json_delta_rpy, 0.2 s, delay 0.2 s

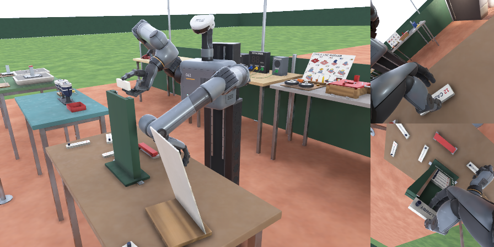R 615 -5 382, 94 -33 -3, -2 2 -100, 27, tips 17 25 123, 26 69 124, 6 69 124, -14 42 56. L 545 192 52, -1 -1 -100, 95 -30 -1, 44, tips 16 -16 124, 26 -77 125, 6 -77 125, -13 -40 67. Base. Camera 1345 895 612, -73 -60 -34, -63 78 -3

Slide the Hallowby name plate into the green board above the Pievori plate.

{"right": {"position": {"x": 0.9, "y": -0.1, "z": 0.3}, "grip": 0.13}}
